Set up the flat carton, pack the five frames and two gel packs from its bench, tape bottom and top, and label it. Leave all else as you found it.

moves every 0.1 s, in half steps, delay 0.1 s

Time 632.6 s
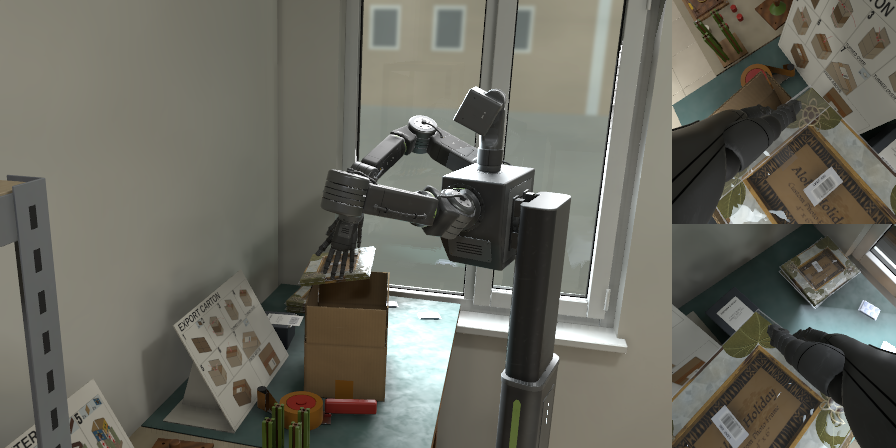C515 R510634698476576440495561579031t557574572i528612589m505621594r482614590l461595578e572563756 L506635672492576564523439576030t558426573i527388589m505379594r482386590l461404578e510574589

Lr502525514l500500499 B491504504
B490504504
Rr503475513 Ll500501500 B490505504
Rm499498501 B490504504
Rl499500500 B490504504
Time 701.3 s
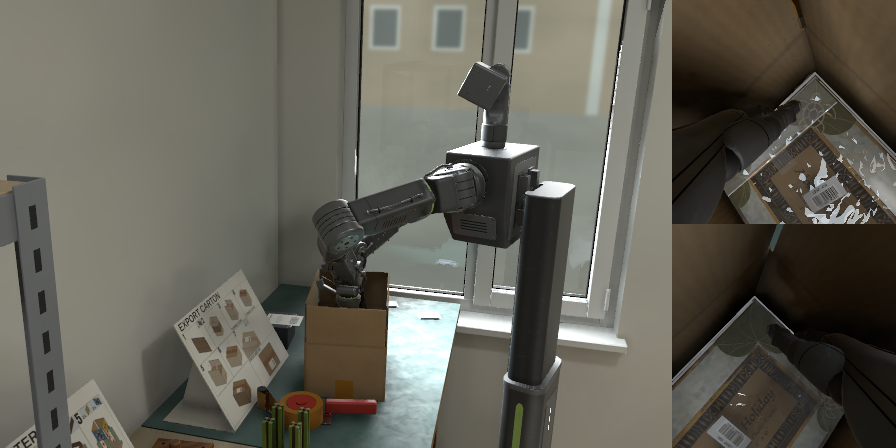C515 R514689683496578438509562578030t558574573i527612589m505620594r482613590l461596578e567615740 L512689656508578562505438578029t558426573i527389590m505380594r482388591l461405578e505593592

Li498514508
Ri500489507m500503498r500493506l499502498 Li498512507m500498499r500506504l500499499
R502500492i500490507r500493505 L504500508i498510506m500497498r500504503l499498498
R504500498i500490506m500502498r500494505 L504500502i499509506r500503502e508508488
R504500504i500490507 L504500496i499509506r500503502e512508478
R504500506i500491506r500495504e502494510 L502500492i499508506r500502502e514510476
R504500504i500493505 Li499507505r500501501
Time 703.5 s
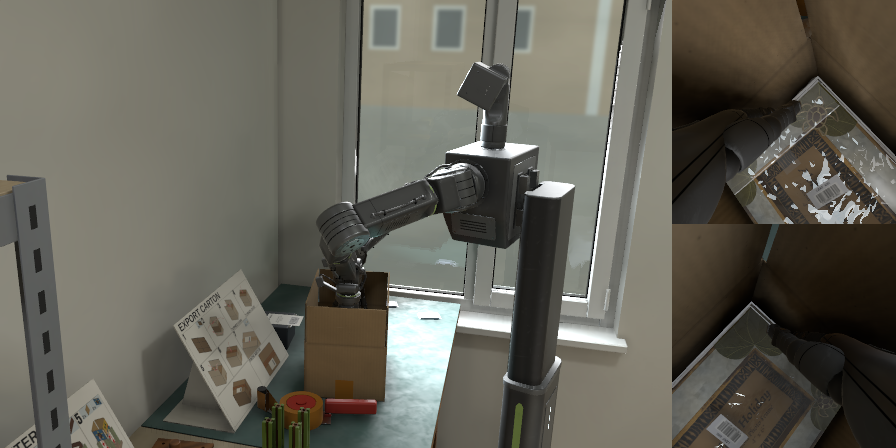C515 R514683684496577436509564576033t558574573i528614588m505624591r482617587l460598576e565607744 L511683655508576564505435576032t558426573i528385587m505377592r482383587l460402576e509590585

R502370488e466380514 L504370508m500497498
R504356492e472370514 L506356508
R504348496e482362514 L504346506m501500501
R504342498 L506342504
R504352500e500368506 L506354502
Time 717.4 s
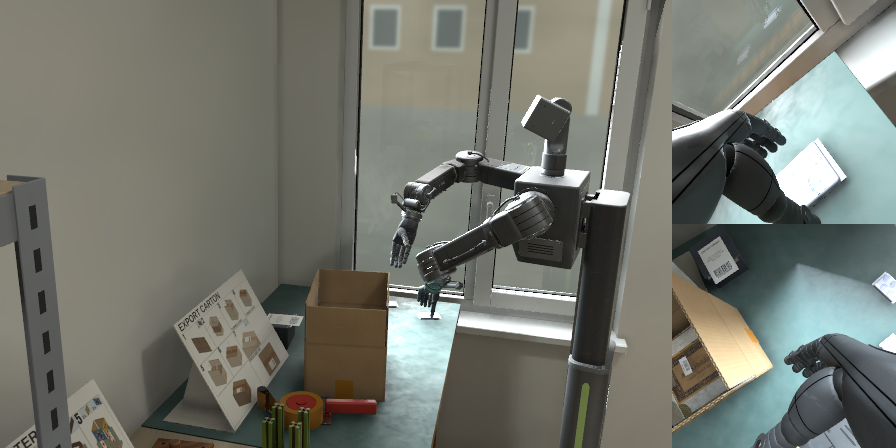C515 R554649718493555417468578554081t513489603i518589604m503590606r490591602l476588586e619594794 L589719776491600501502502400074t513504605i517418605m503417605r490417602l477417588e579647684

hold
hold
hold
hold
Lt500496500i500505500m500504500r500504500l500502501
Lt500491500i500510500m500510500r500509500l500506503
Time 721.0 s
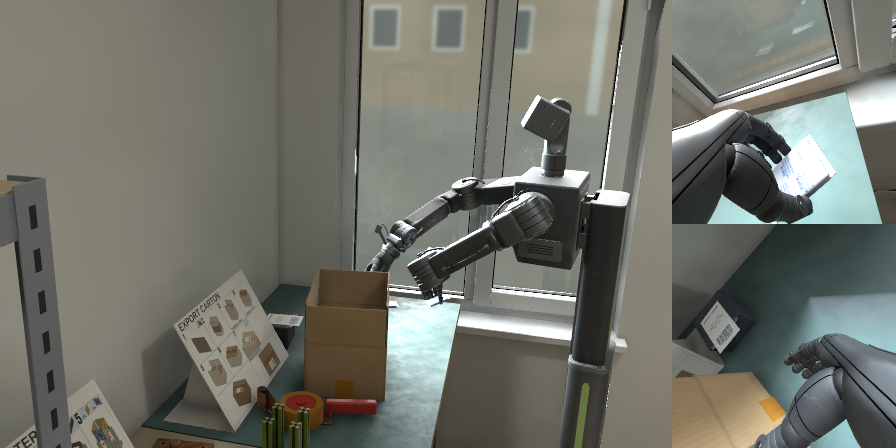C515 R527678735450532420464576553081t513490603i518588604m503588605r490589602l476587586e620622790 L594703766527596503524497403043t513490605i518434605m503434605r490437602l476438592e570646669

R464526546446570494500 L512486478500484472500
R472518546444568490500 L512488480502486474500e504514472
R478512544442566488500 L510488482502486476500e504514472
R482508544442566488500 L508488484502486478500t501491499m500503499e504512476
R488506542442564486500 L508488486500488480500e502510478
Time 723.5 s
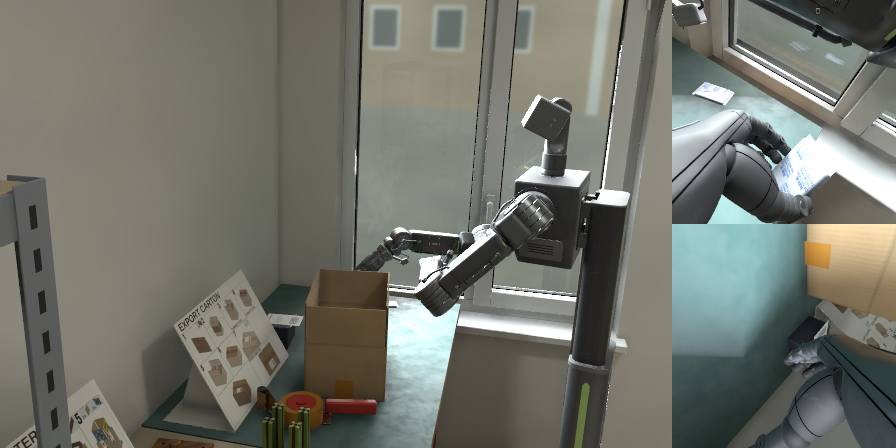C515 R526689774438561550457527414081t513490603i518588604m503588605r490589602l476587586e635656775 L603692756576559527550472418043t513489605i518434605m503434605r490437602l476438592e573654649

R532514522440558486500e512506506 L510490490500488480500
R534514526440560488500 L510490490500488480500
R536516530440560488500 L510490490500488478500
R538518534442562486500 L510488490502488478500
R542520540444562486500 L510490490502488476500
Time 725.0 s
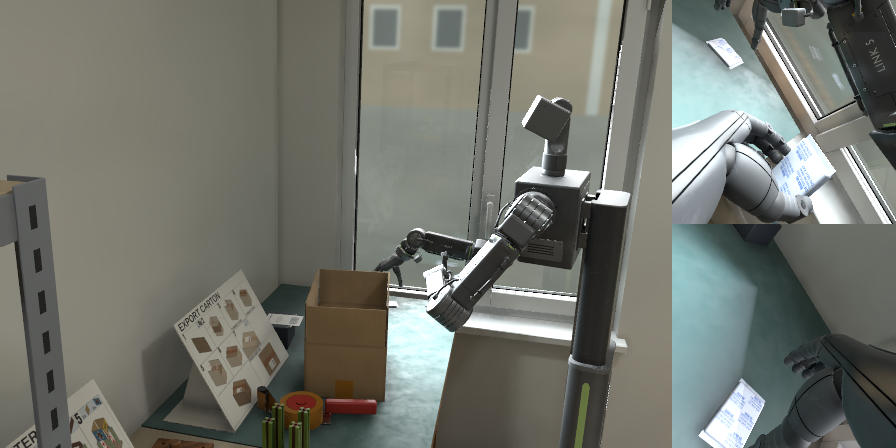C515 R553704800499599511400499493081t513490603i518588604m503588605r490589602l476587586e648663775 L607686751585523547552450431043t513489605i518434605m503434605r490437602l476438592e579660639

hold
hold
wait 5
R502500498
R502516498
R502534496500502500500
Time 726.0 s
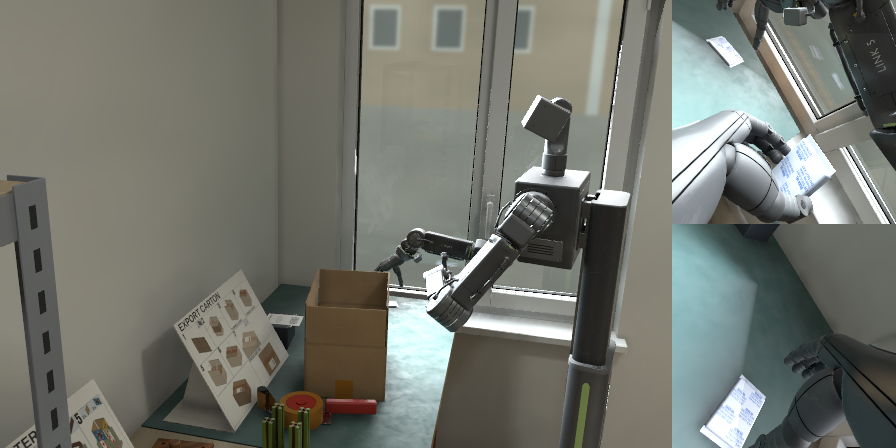C515 R554704800499599511400500494081t513490603i518588604m503588605r490589602l476587586e647663775 L607686751585523547552450431043t513489605i518434605m503434605r490437602l476438592e579660639

R500556496
R500568496502502502500
R500568498502502502500
R502560498
R502546498
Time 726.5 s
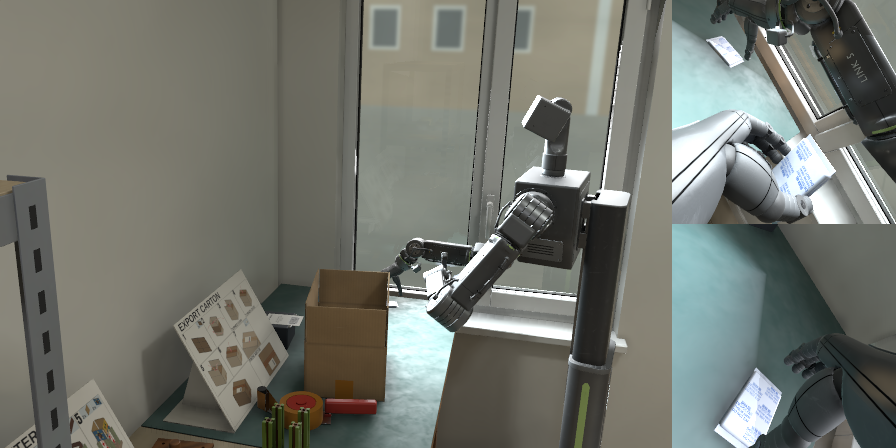C515 R553716799499599511400500495081t513490603i518588604m503588605r490589602l476587586e646664773 L607686751585523547552450431043t513489605i518434605m503434605r490437602l476438592e579660639

R502534498
R502520498
hold
hold
hold
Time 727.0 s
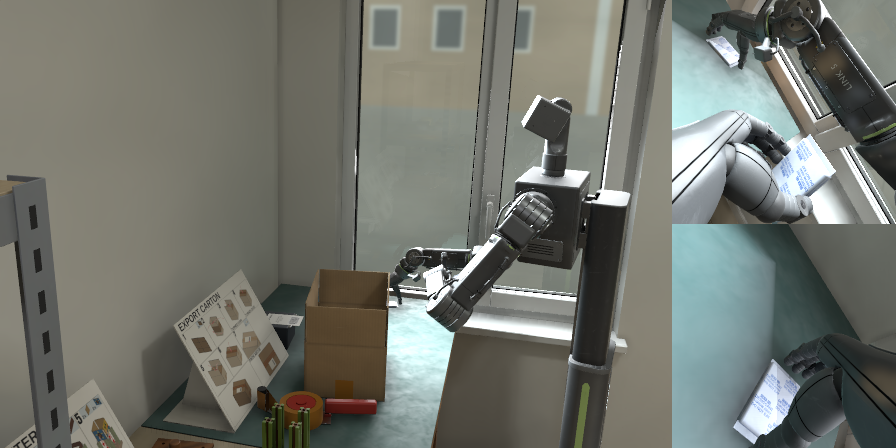C515 R553721799499599511400500495081t513490603i518588604m503588605r490589602l476587586e645664772 L607686751585523547552450431043t513489605i518434605m503434605r490437602l476438592e579660639

hold
Rt500509501i500492501m500496500r500495500l501482506
Rt500514501i500487501m500491500r500490500
Rt499516501i500485501m500488500r500487500
Rt499513500i500487500m500488500r500487500
Rt500501500i500500501m500488500r500487500
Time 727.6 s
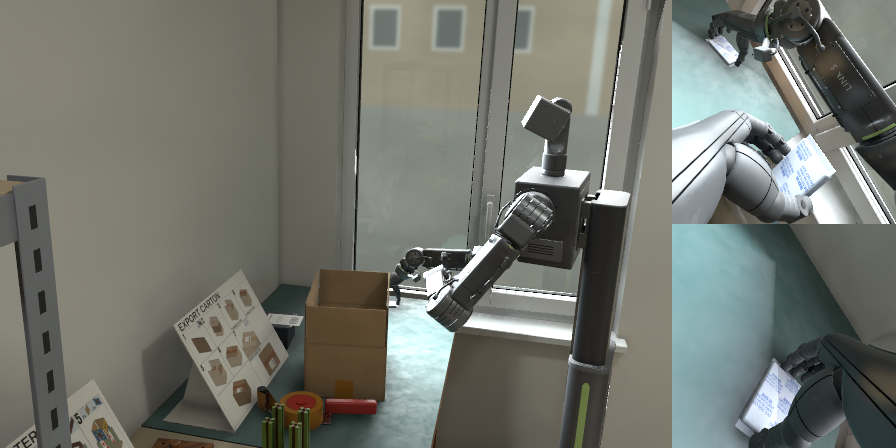C515 R553721799499599511400500495065t513501604i518578605m503579605r490578602l477570592e646664772 L607686751585523547552450431043t513489605i518434605m503434605r490437602l476438592e579660639

Rt501505501i500498501m500501500r500497500l500505500
Rt501511501i500497501m500502500
Rt500515501i500495500
Rt499512500i500494500m500499500r500499500
Rt499509500m500497500
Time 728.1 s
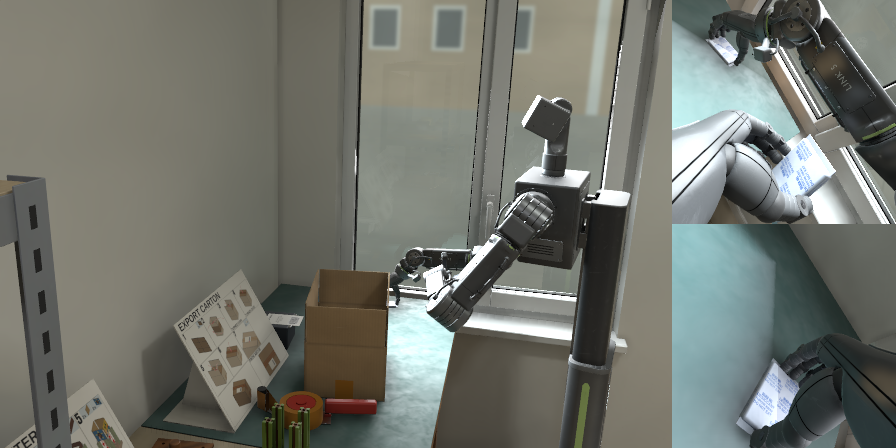C515 R553721799499599511400500495062t513504605i518578606m503579606r490573602l477574592e646664772 L607686751585523547552450431043t513489605i518434605m503434605r490437602l476438592e579660639

hold
Rt500508500i500493500r500497500
hold
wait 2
R502482498
R502462498
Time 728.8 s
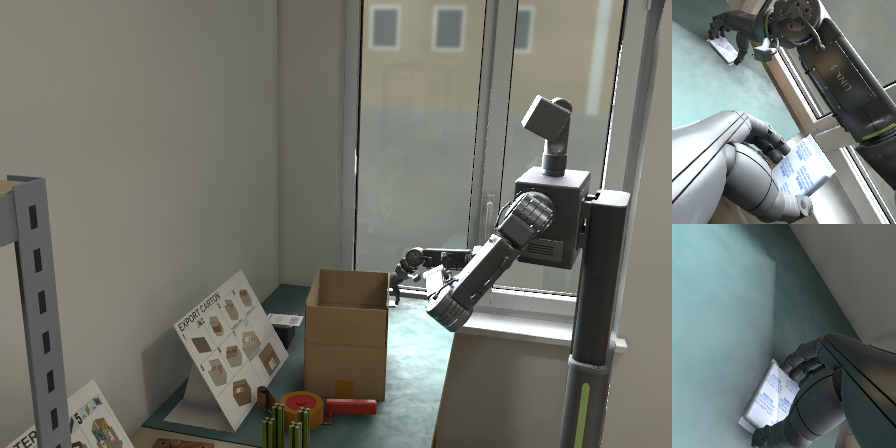C515 R553721799499599511400500495060t512504605i518576605m503577606r490572602l477575592e646664772 L607686751585523547552450431043t513489605i518434605m503434605r490437602l476438592e579660639

R502438500
R502424496498500500500 L502498498500500502500
R496430484486502504500 L492492492498502506500
R492446466470502510500t501509500r500499500 L480486484496504512500
R484468444452504518500 L460478472494506518500
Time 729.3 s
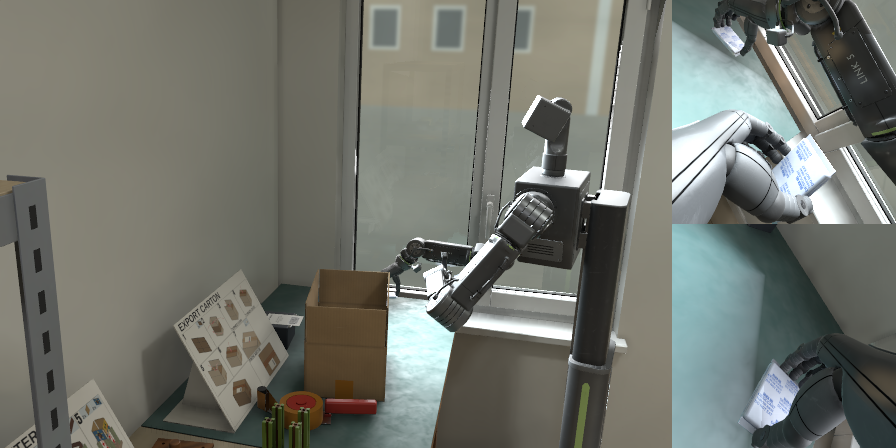C515 R553710798498600508400498496060t512504605i518576605m503577606r490572602l477575592e647664773 L607685751585524546552450431043t513489605i518434605m503434605r490437602l476438592e578659639

R478482430438504528500 L444470464494508524500
R470482430432504540500 L432460456492510530500
R464472436432504550500e502510478 L424454452490512536500
R458456454442506562500e506506492 L418448448486514538500
R450442470452510570500e504502498 L414444448484516540500
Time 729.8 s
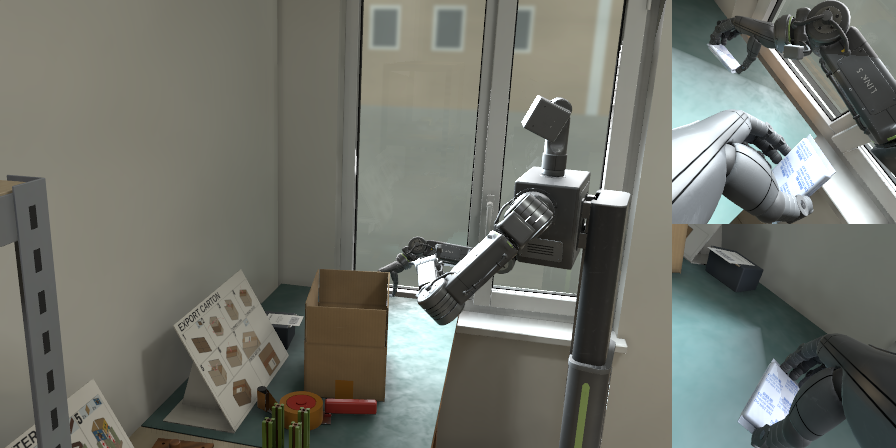C515 R547705784476592468403476503060t513504605i518576605m503577606r490572602l477575592e647666769 L595679743582542540556456430043t513489605i518434605m503434605r490437602l476438592e570650633

R442430492468518578500e496500494 L412438446484518542500
R434420508480526580500e476498478 L408436446482520546500
R426414522494536576500e456496462 L406432444482522548500
R418410530504544568500e436490444 L402430442480522550500
R412408532512552552500e426482440 L398428440480522550500
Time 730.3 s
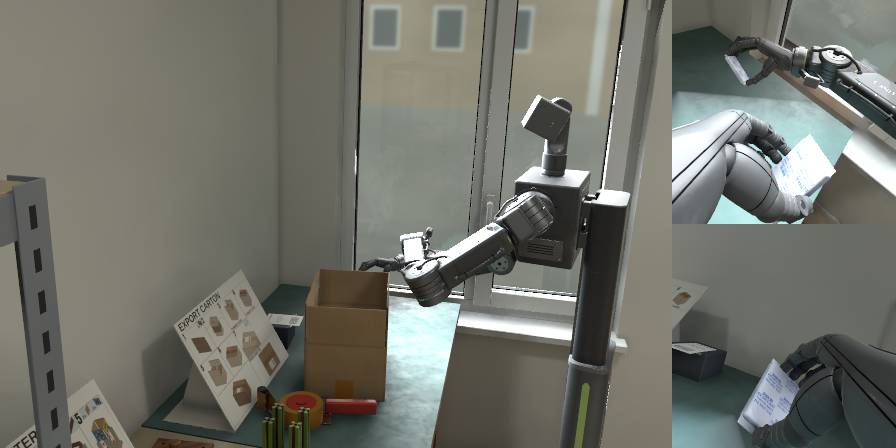C515 R533690784431561460429433522060t513504605i518576605m503577606r490572602l477575592e643666765 L576669732569569524559466427043t513489605i518434605m503434605r490437602l476438592e561634628

R406410526516556534500e424474446 L396426440478524552500
R408416510518552510500e438472472 L398428440478524550500
R412420492516542490500 L402434442478524548500e478420484
R430428476514528480500 L420448452482518540500e484432486
R454444468510516480500 L440462464486514530500e488444490
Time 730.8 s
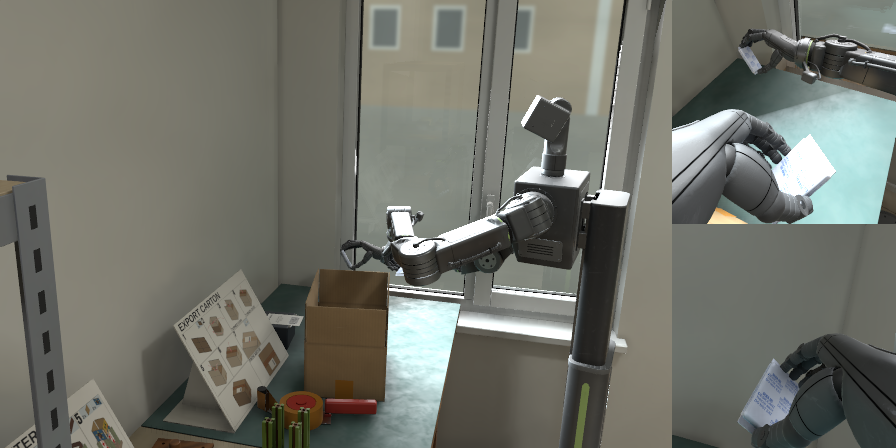C515 R514673787415552491448422534060t513504605i518576605m503577606r490572602l477574592e632661762 L555656720544590504558475422043t513489605i518434605m503434605r490437602l476438592e556619625

R476466466508508478500 L458474472490510524500e494460488
R488482456506500472500 L462478476492510522500e494458492
R492484444506494462500 L460478474492510522500e496460490
R494480428508488454500 L456478470492510522500e498460486
R500476414508484450500 L454478468492508522500e500462484
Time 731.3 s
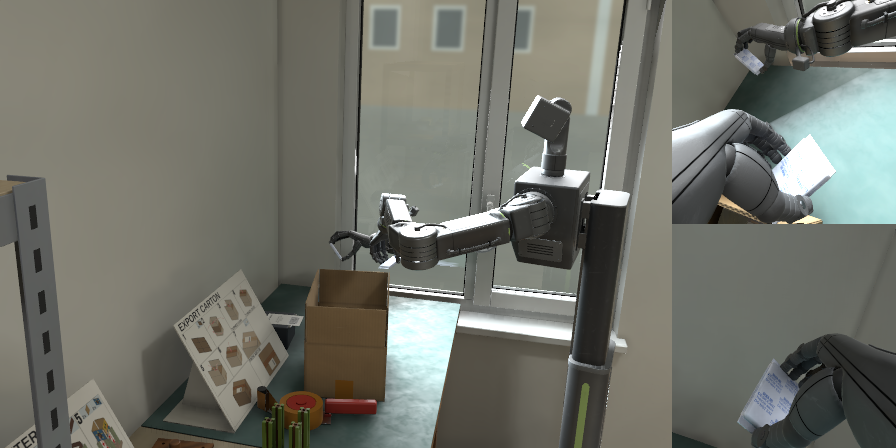C515 R508666778425566496437429532060t513504605i518576605m503577606r490572602l477574592e629644784 L545651714529596495556479420043t513489605i518434605m503434605r490437602l476438592e555611622

R510470398510478446500 L456480468492508520500e500464488
R522462386512474442500e440356526 L456482468492508520500e500474486
R533456378516472438500e440352510 L458484470492508520500
R545450374518470438500e440358492 L460486470492506520500
R557448374520470438500 L462490470494506520500
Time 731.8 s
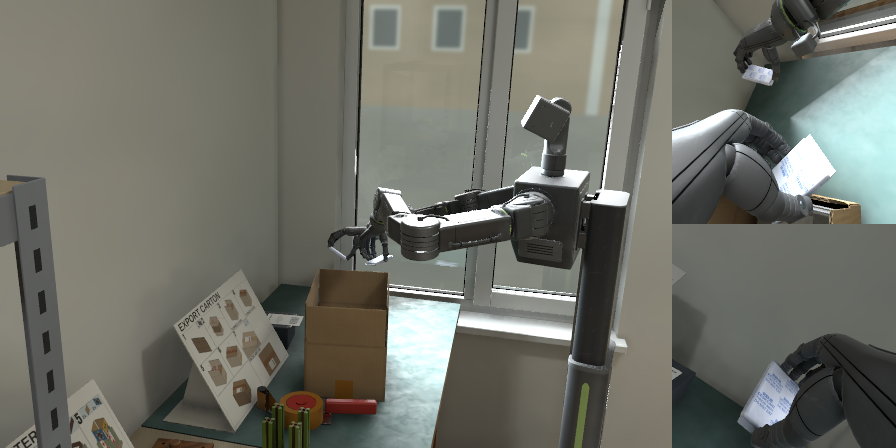C515 R511660758454588494412455516060t513504605i518576605m503577606r490572602l477574592e618618790 L536648707515598488554482418043t513489605i518434605m503434605r490437602l476438592e556606619

R567446374522472438500 L464490472494506518500
R577446378524474438500 L468492474496504516500
R586446384526476438500 L470494476496504514500
R580452402524478446500e462422442 L474496478496504512500
R568460420520482456500e468436446 L480496484496502510500
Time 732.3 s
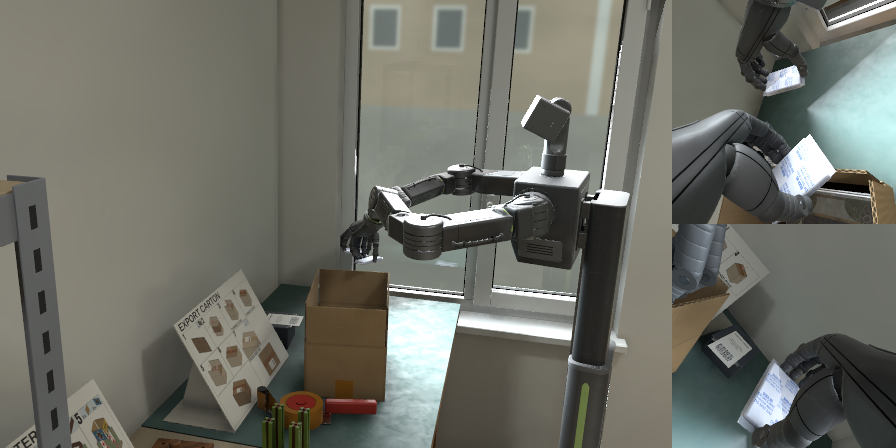C515 R525651736493600505400493496060t513504605i518576605m503577606r490572602l477574592e609599782 L528647702504599485553485417043t513489605i518434605m503434605r490437602l476438592e557605616

R546472448514488470500e478452458 L488496490498502508500
R526482470506494484500
hold
hold
hold
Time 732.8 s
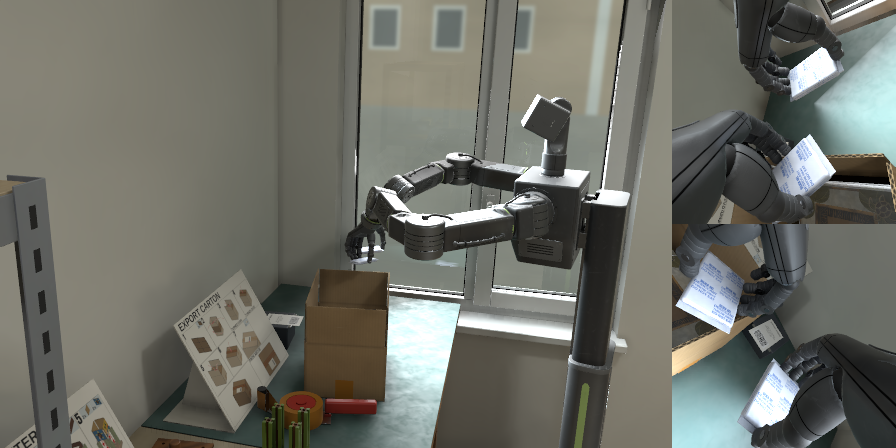C515 R533647728508599513401510490060t513504605i518576605m503577606r490572602l477574592e607593777 L525646700499599483552486416043t513489605i518434605m503434605r490437602l476438592e557604615

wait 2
R504498500
R504498502 L504498502
L506498504
hold
Rt499508500m501499500
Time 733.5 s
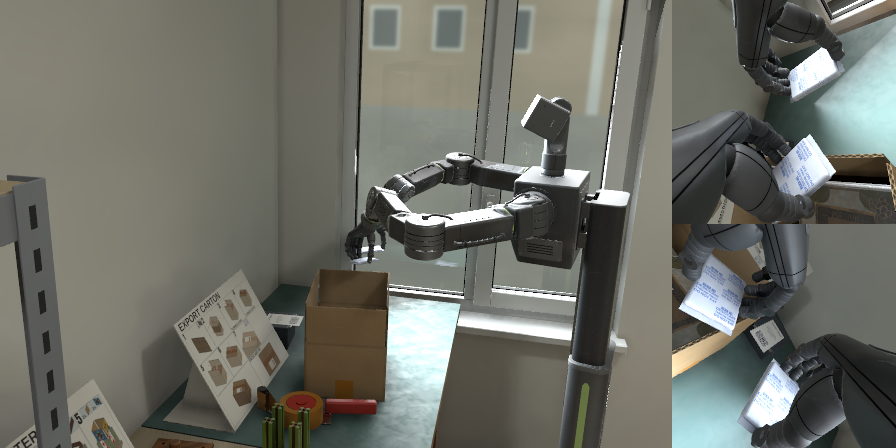C515 R533647727508599513401510490060t513504605i518576605m503577606r490572602l477574592e607593777 L525646700499599483553486416043t513489605i518434605m503434605r490437602l476438592e557604615

hold
hold
B501503503
B506513514
B511527530
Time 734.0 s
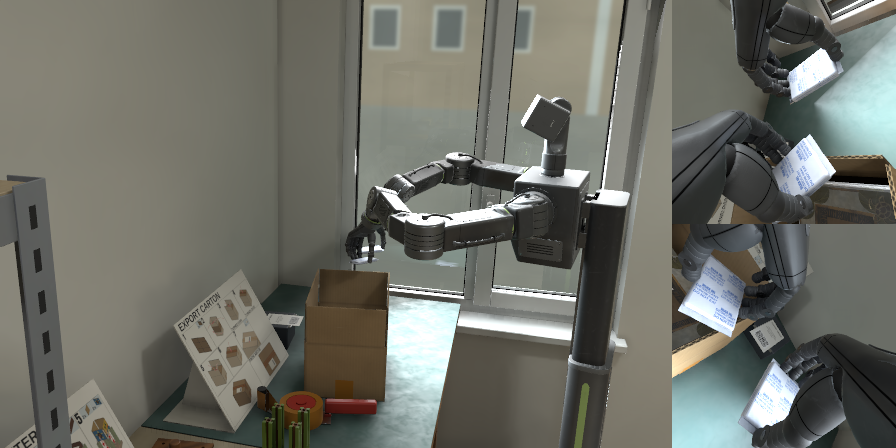C515 R532647727508599512401509489060t512504605i518576605m504577606r490572602l477574592e604593775 L525646699499599483553486416043t513489605i518434605m503434605r490437602l476438592e556604612

B515539542
R490502484 B517544548
B517542545
Rt501508500r500498500 B513532535
B507518519
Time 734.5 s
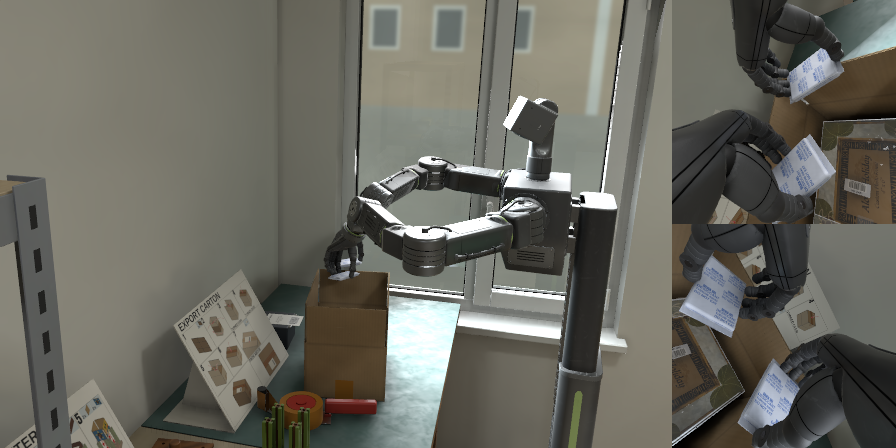C515 R510647688507599514404510474060t512504605i518576605m504577606r490572602l477574592e575593749 L507647660503599484565486425043t513489605i518434605m503434605r490437602l476438592e553604581

hold
hold
hold
hold
hold
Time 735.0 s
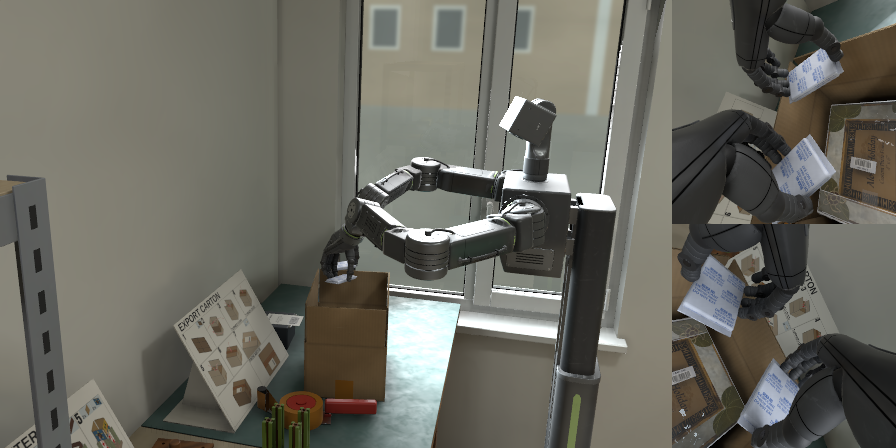C515 R510646687506599513404509472060t513504605i518576605m504577606r490572602l477574592e574593747 L508646659502599483567486427043t513489605i518434605m503434605r490437602l476438592e553604579

hold
hold
hold
hold
hold
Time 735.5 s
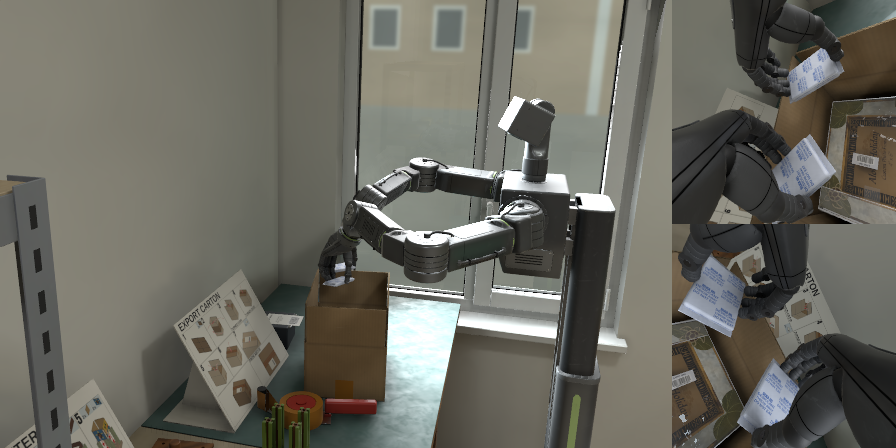C515 R509647685506599514404510472060t513504605i518576605m504577606r490572602l477574592e574593747 L507646657502599484567486427043t513489605i518434605m503434605r490437602l476438592e553604579

hold
R502502498 L502502498
R502520502 L502520500
R504542504 L504542502
R504570504 L502570502
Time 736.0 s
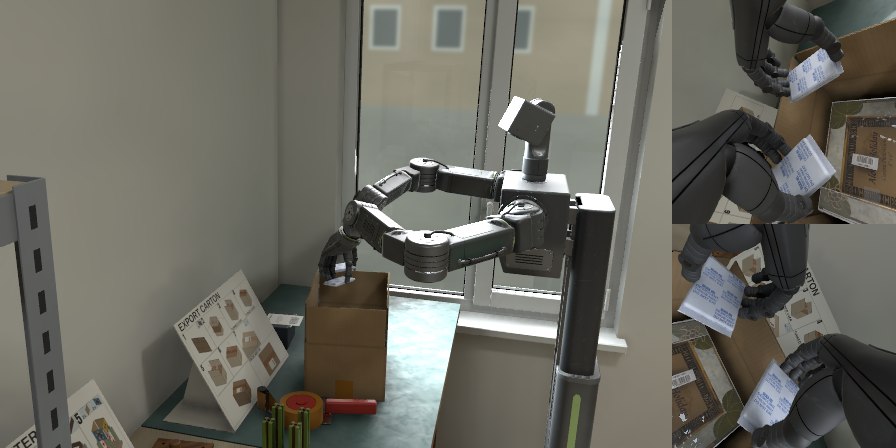C515 R509648685506599514404510472060t513504605i518576605m504577606r490572602l477574592e574594747 L507648657502599484567486427043t513489605i518434605m503434605r490437602l476438592e553605579

R502590502 L500592502
R502606500 L500606500
R500612500e498560486 L500612500
R502614500e496560478 L502614500500500500500
R502612500500500500500 L502612500
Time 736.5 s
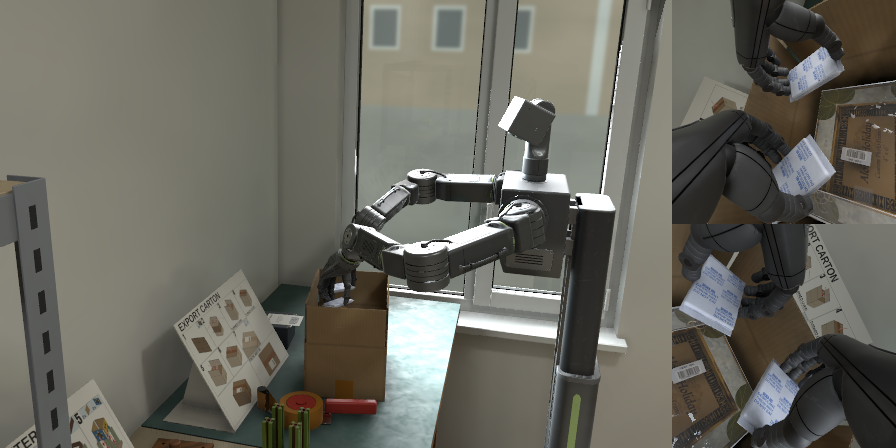C515 R509667685506599514404510472060t513504605i518576605m504577606r490572602l477574592e573605745 L507667657503599483567486427043t513489605i518434605m503434605r490437602l476438592e554613580

R504608502 L504610500
R504602502 L502604498500500500500
R504588502 L502588500
R502572500 L502572500
R502552502 L504550500
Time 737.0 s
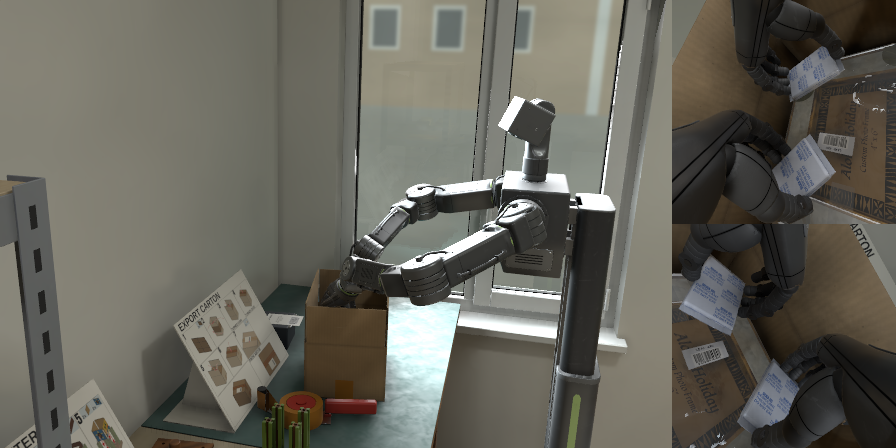C515 R509687685507599514405510472060t513504605i518576605m504577606r490572602l477574592e574616741 L506687657503599483567486427043t513489605i518434605m503434605r490437602l476438592e554621583

R504536500 L504534500
L504518500
hold
L502502502
hold
